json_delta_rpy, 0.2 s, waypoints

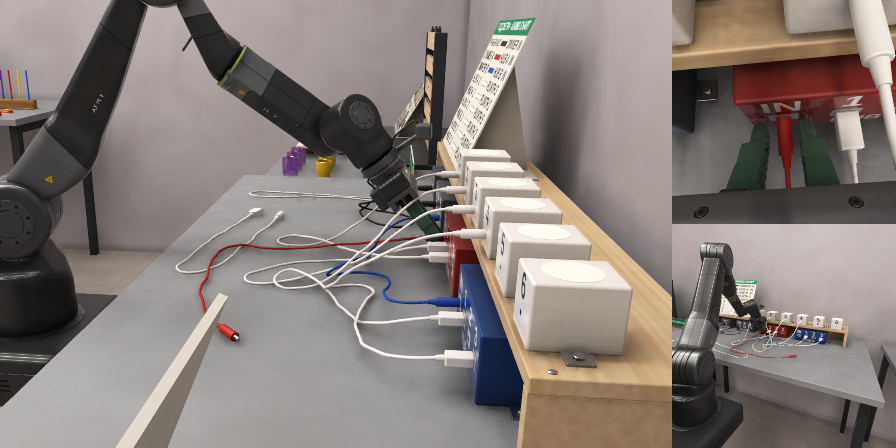R 714 104 47, 62 0 -78, 0 -100 0, 23. Base. Camera 642 -938 362, -8 96 -28, 100 9 1

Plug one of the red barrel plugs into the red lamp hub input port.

{"arm": {"position": {"x": -1.0, "y": 0.2, "z": 1.0}}}
